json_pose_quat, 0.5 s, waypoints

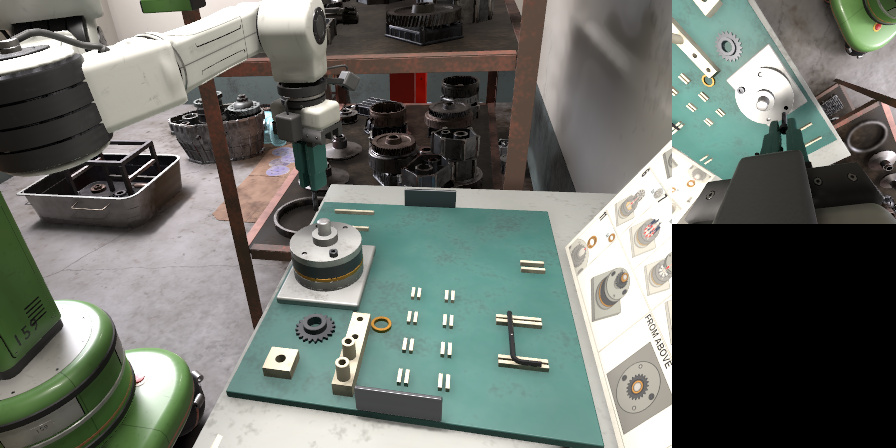R 686 12 173, 0 0 -100, -90 45 0, 12. Base. Camera 893 -650 507, -22 83 -52, 97 21 -8
{"arm": {"position": [0.686, 0.012, 0.173], "rotation": [0.001, 0.527, -0.850, 0.001], "gripper": 0.012}, "base": [0.000, 0.000, 0.000]}

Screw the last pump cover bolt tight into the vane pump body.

{"arm": {"position": [0.684, 0.017, 0.144], "rotation": [0.001, 0.560, -0.829, 0.001], "gripper": 0.000}}
